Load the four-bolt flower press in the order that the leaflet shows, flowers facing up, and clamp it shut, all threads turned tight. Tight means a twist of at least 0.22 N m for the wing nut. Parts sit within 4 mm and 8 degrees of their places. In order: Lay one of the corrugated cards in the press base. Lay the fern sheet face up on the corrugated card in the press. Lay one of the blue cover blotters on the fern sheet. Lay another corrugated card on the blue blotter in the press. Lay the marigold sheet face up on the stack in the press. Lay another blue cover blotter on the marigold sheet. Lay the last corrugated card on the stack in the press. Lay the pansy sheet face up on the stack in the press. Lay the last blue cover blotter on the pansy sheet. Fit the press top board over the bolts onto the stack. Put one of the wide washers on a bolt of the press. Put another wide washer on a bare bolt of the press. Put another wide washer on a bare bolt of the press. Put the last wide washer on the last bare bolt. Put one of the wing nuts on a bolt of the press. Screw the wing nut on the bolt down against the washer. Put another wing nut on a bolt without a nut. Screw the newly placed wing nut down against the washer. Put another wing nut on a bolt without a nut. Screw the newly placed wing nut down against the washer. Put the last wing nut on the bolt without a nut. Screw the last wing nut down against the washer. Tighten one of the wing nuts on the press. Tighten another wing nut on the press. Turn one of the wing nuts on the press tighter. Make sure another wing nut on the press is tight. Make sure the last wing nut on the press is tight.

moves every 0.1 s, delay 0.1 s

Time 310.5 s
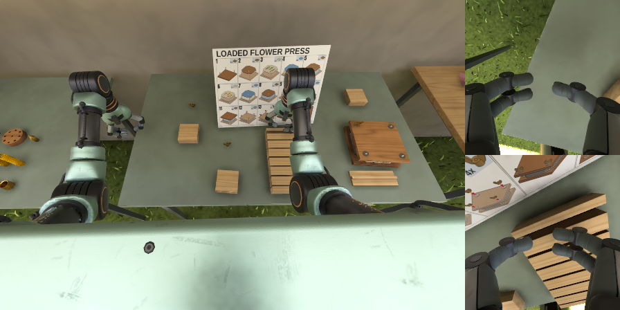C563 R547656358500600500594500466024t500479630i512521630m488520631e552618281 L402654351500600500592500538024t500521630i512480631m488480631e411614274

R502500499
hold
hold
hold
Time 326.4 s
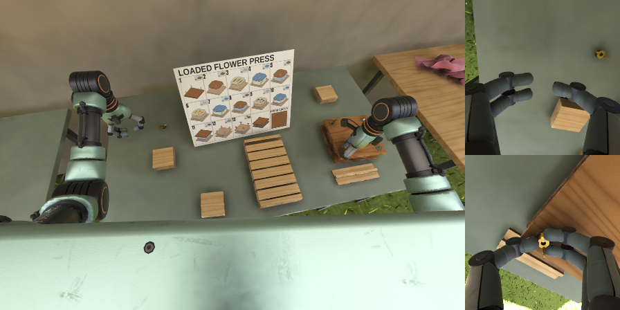C563 R605657332500600500571500570005t500487629i512509630m488509630e614607253 L402654351500600500592500538024t500521630i512480631m488480631e411614274

R499499499500558500500
R500499499500557500500i500499500
R500499499500555500500
R500499499500556500500
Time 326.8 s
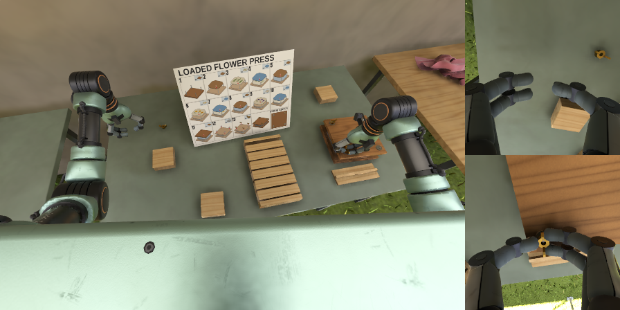C563 R605657332500600500600500504005t500487629i512509630m488509630e614608253 L402654351500600500592500538024t500521630i512480631m488480631e411614274

R500499500500557500500
R500499500500556500500
R500499499500552499500
R500499499500533499500
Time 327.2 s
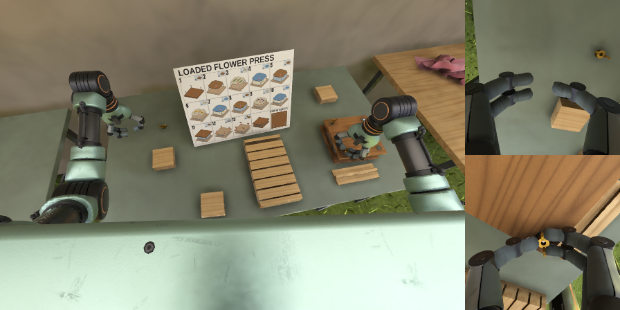C563 R605657332499600500570500428005t500487629i512509630m488509630e613608253 L402654351500600500592500538024t500521630i512480631m488480631e411614274

R500499499500512500500
hold
hold
Rt500503498m500497498
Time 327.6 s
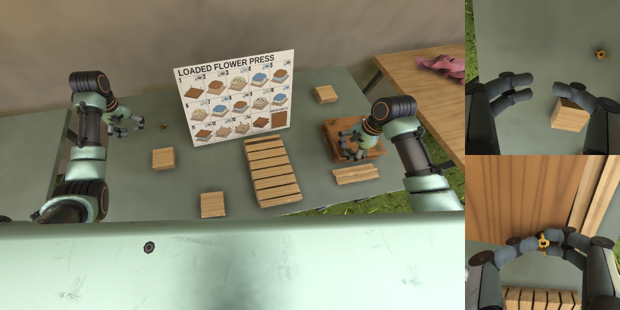C563 R606657332500600500536500407005t500487629i512509631m488509630e613608253 L402654351500600500592500538024t500521630i512480631m488480631e411614274

R500496499500497500500t500501500i500499500m500499500
R500488498500491500500t500499500i500501500m500501500
R501481498501482500500t500498500i500502500m500502500
R501485498501466500500t500496500i500503500m500504500
